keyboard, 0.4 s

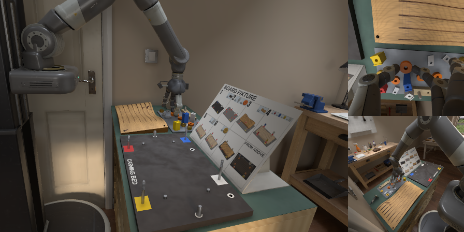R 31 327 1067, 1 100 0, -32 0 95, 30, tips 0 -28 176, 30 111 167, 0 25 178, -30 111 167. Base. Camera 407, 3 32 95, 100 -9 0

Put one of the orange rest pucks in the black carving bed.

> a18 r21 s91 e10 x15
